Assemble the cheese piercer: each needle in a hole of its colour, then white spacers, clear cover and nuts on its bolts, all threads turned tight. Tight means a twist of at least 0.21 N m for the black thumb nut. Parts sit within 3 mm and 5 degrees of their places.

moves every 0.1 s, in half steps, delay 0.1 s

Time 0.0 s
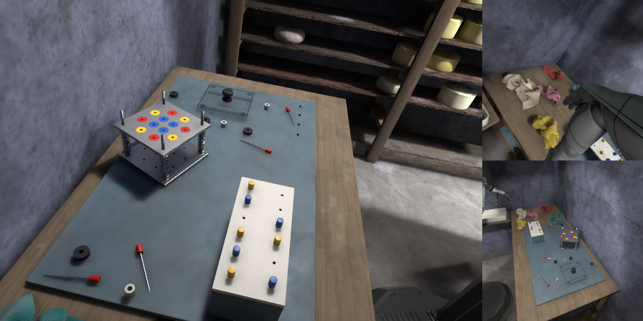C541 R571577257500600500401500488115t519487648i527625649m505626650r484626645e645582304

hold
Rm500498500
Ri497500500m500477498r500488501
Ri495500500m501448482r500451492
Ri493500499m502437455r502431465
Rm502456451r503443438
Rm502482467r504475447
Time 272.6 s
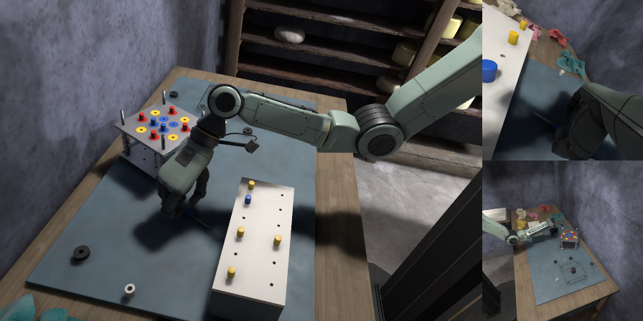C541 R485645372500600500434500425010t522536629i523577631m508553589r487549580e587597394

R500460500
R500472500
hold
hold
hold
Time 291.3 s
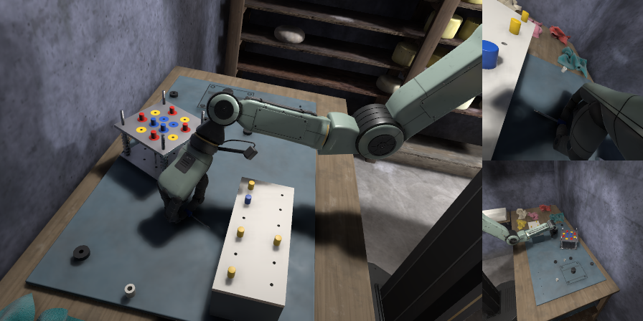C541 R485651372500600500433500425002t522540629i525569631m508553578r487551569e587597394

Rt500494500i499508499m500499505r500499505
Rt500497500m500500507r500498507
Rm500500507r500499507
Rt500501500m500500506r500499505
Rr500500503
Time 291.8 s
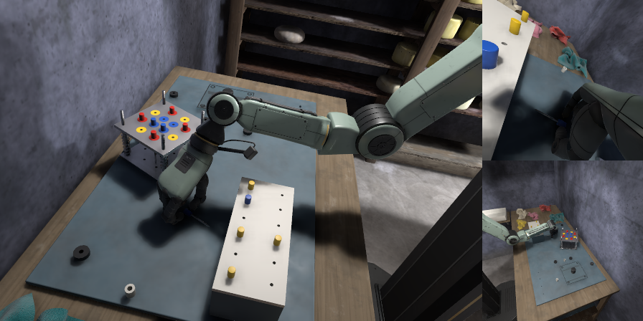C541 R485651372500600500433500425011t522535629i524577630m508553585r487549576e587597394

Rr500500502
Rm500500501
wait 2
R500492500
R500478500
R500464500
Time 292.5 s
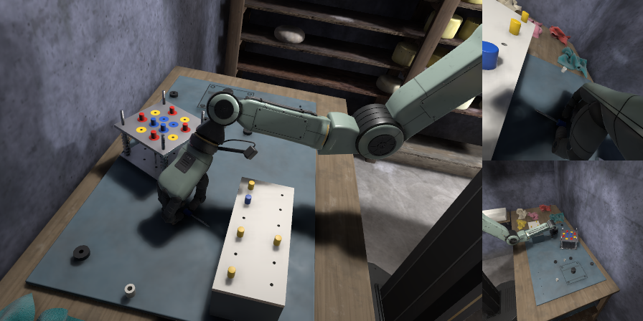C541 R485650372500600500433500425010t522535629i524577630m508552589r487549579e587597394

R501454502
R500452500
R500460500
R500474500
R500488500
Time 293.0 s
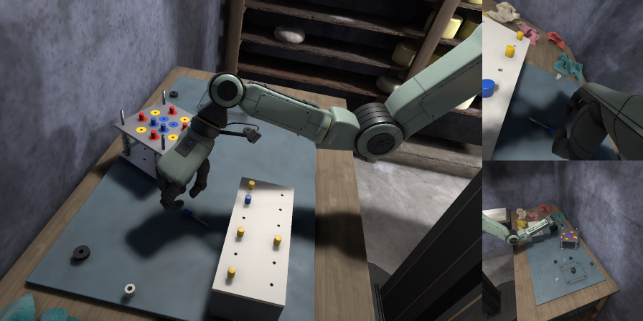C541 R485639372500600500433500425010t522535629i524577630m508552589r487549579e586596394

hold
hold
R498516501500494500500t500499500i499501500
R498530501500488500500
R497538500500484500500
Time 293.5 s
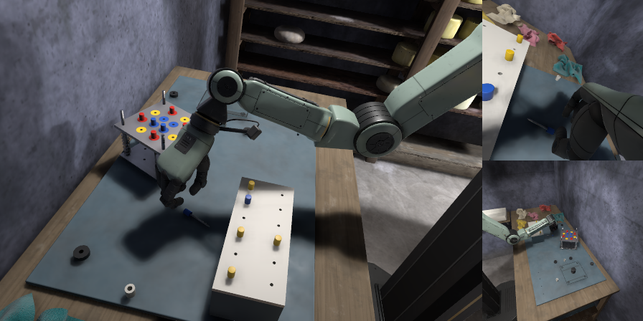C541 R485638372500600500435500424011t522535629i524577630m508552589r487549579e585596394

R497542500500484500500
R500540500500490500500
R501532502
R501524502
R500516500
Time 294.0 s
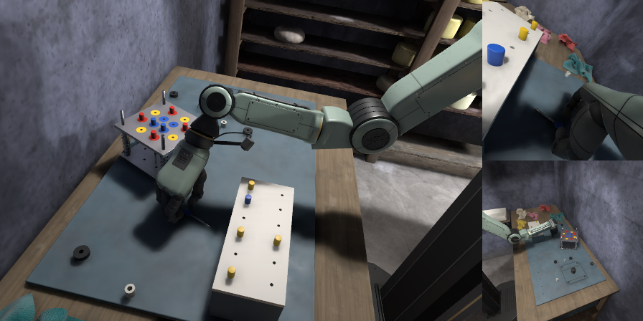C541 R484649372500600500443500418012t522535629i523578630m508553589r487549579e583594395

R500508500
hold
hold
hold
Rt500503500i500497500
Rt501505500i501495500
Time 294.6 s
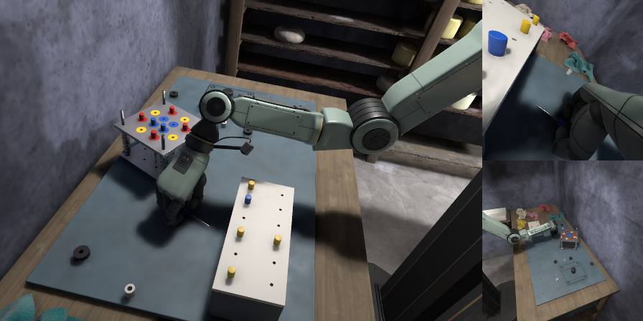C541 R484651372500600500443500418011t522535629i523578630m508553589r487549579e583594395

hold
Ri500495500
Rt500501500i500495500
Rt500501500i501495500
Rt500502500i501495500
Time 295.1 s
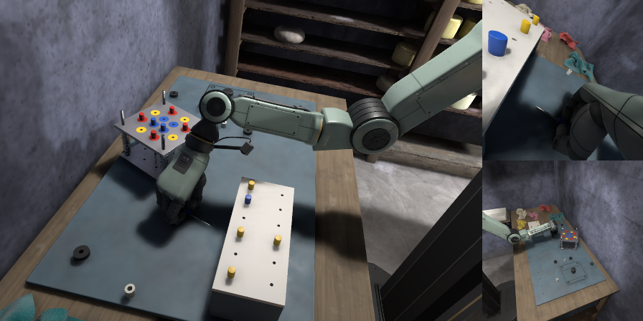C541 R484651372500600500443500418002t523540629i524570631m508553589r487549579e583594395

Rt500504500i501495500
Rt500500499i500499499
Rt500502498i500498498m500500497r500500498
R500496500t500503498m500500496r500500496
R500486500t500504499i500496499m500500496
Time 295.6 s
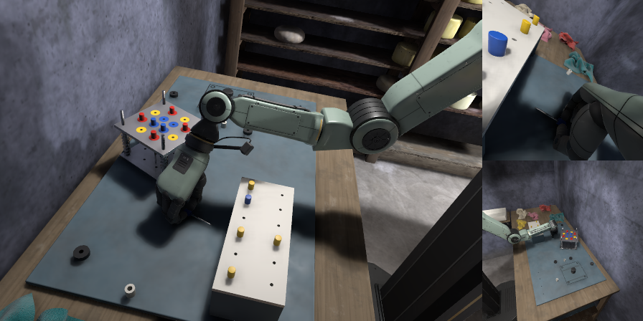C541 R484651372500600500443500418001t522540628i525568630m508553588r487549578e583594395

R500480500m500500496r500500497
R500478500m500500496r500500497
R500474500t501504499i501496498m500500496r500500497
R500468500500502500500m500500496r500500497
R502468499500508500500m500500497r500501497
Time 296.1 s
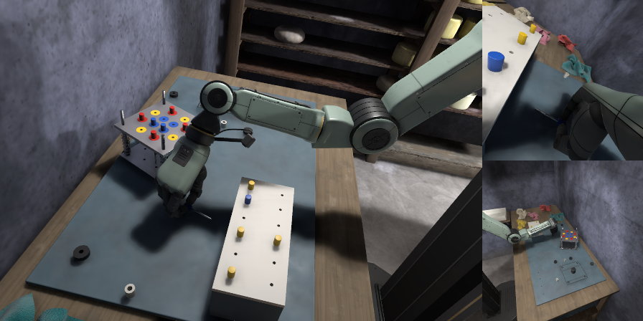C541 R484645372500600500443500418000t522541629i525567631m508553581r487549573e583594395

R502478499500514500500
R503500500500514500500
R503526500500512500500m500501499r500501499
R502536499500508500500
R500530500500504500500
